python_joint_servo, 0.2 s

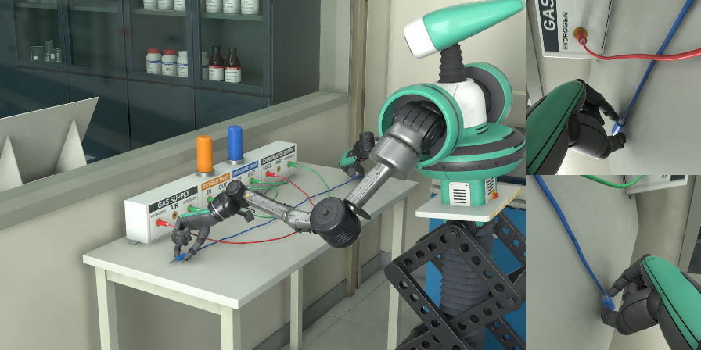R joints 29 57 -39 96 4 -70 31, 530 -458 793, -4 -65 -76, 100 -8 1, 9, tips 14 30 124, 15 64 126, 6 43 74, -10 40 66, -21 39 59. L joints 29 39 -25 86 -1 -63 10, 592 428 793, 5 64 -77, -100 6 -1, 9, tips 14 -30 124, 15 -64 126, 6 -44 74, -10 -40 66, -22 -39 60. Torso joints 247. Base. Camera -616 1866 1574, 53 -80 -29, -83 -55 0
right.servo_j([0.513, 0.989, -0.687, 1.681, 0.074, -1.228, 0.540])
right.gripper.move(0.009)
right.move_thumb(0.014, 0.030, 0.124)
right.move_index(0.015, 0.064, 0.126)
right.move_middle(0.006, 0.043, 0.074)
right.move_ring(-0.010, 0.040, 0.066)
right.move_little(-0.021, 0.039, 0.059)
left.servo_j([0.511, 0.688, -0.442, 1.502, -0.025, -1.104, 0.173])
left.gripper.move(0.009)
left.move_thumb(0.014, -0.030, 0.124)
left.move_index(0.015, -0.064, 0.126)
left.move_middle(0.006, -0.044, 0.074)
left.move_ring(-0.010, -0.040, 0.066)
left.move_little(-0.022, -0.039, 0.060)
torso.move(0.247)
base.move(0.000, 0.000, 0.000)

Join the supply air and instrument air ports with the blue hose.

right.servo_j([0.513, 0.988, -0.689, 1.676, 0.078, -1.226, 0.537])
right.gripper.move(0.002)
right.move_thumb(0.015, 0.034, 0.124)
right.move_index(0.016, 0.058, 0.125)
right.move_ring(-0.010, 0.041, 0.066)
left.servo_j([0.512, 0.686, -0.443, 1.499, -0.025, -1.101, 0.173])
left.gripper.move(0.002)
left.move_thumb(0.015, -0.035, 0.124)
left.move_index(0.016, -0.058, 0.126)
